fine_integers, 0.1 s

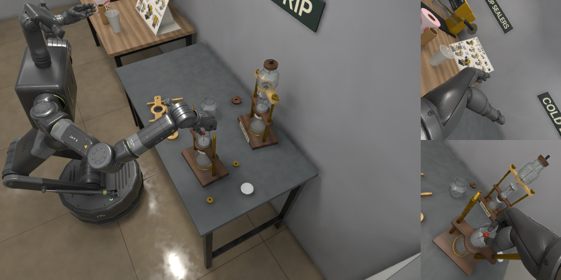R 638 -361 250, 2 2 -100, 84 54 3, 5, tips 15 32 124, 16 61 126, 6 43 73, -10 40 65, -21 40 58. L 199 490 368, 95 -30 12, -31 -95 7, 96, tips 15 12 123, 21 -106 124, 4 -106 125, -13 -107 122, -28 -104 102. Base. Camera 496 -1075 1138, 14 59 -79, 97 -23 0
63811,-36063,25022,15063,27447,458,533,1477,3201,12427,1554,6131,12565,626,4337,7326,-1012,3977,6503,-2148,3964,5820,19934,49047,36840,19067,-2266,21167,9600,1500,1197,12309,2112,-10565,12424,395,-10618,12530,-1257,-10690,12154,-2816,-10437,10222,0,0,0

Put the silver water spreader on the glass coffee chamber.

63691,-36110,26469,15123,27415,461,771,1471,2918,12431,1492,6431,12579,616,4302,7372,-1012,4011,6649,-2117,3958,5890,19922,49059,36841,19069,-2261,21162,9600,1500,1195,12310,2111,-10563,12425,395,-10616,12531,-1257,-10691,12154,-2816,-10436,10223,-1,3,0
